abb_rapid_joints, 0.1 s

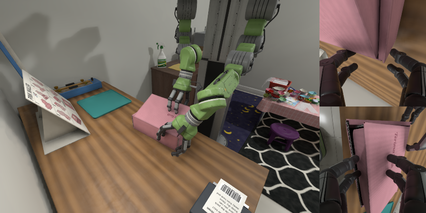R joints -36 -23 75 55 21 -105 64, 518 37 901, 38 3 -92, 92 5 39, 54, tips 19 -34 146, 18 36 147, -18 37 147, -18 -34 147. L joints 2 13 51 25 54 -89 -67, 675 106 842, 25 -45 -86, 1 89 -46, 66, tips 19 41 146, 18 -41 147, -18 -41 146, -18 41 146. Torso joints 728. Base. Camera 1019 344 1287, -65 -54 -54, -63 77 -1
T_ROB_R: MoveAbsJ [-35.6,-22.9,74.9,55.0,20.7,-104.6,63.7], vmax, fine, tool0;
T_ROB_R: g_MoveTo 54.2;
T_ROB_R: Set_thumb [18.5,-33.9,146.4];
T_ROB_R: Set_index [18.4,36.4,146.7];
T_ROB_R: Set_middle [-18.4,36.5,146.7];
T_ROB_R: Set_ring [-18.4,-34.1,146.7];
T_ROB_L: MoveAbsJ [2.2,13.4,50.5,25.1,54.2,-88.7,-67.3], vmax, fine, tool0;
T_ROB_L: g_MoveTo 66.2;
T_ROB_L: Set_thumb [18.5,41.2,146.4];
T_ROB_L: Set_index [18.4,-41.0,146.6];
T_ROB_L: Set_middle [-18.4,-40.7,146.3];
T_ROB_L: Set_ring [-18.4,40.8,146.5];
Set_torso [728.1];
Set_base [0.0,0.0,0.0];

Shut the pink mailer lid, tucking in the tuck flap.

T_ROB_R: MoveAbsJ [-34.1,-18.9,76.3,49.8,27.6,-111.9,65.8], vmax, fine, tool0;
T_ROB_R: g_MoveTo 38.3;
T_ROB_R: Set_thumb [18.5,-30.1,146.2];
T_ROB_R: Set_index [18.4,28.8,145.8];
T_ROB_R: Set_middle [-18.4,28.8,145.9];
T_ROB_R: Set_ring [-18.4,-28.4,146.0];
T_ROB_L: MoveAbsJ [2.2,13.3,50.9,24.8,54.2,-88.7,-67.4], vmax, fine, tool0;
T_ROB_L: g_MoveTo 66.6;
T_ROB_L: Set_thumb [18.7,40.6,146.5];
T_ROB_L: Set_index [18.4,-40.7,146.7];
T_ROB_L: Set_ring [-18.4,40.3,146.5];
Set_base [-0.1,0.0,0.0];
